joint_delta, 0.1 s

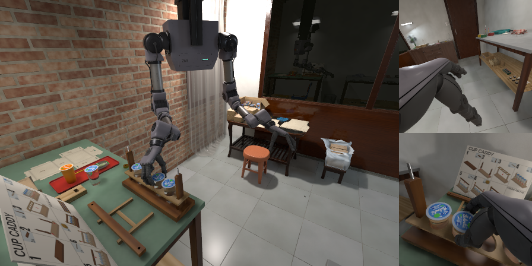R joints -4 0 90 -32 -47 79, 495 -331 902, 39 14 -91, 54 -84 10, 51, tips 15 13 124, 23 79 125, 5 78 125, -12 43 56, -28 40 50. L joints -14 10 88 -22 -22 69, 458 353 874, 44 -22 -87, -75 -62 -23, 96, tips 15 12 123, 26 -105 124, 5 -106 125, -16 -106 122, -40 -102 103. Torso joints 609. Base. Camera 1137 -369 1380, -86 31 -40, 35 94 -3

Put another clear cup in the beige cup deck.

R500500506503494495501t500500500i500500500m500500500r500500500l500499501 B500500500
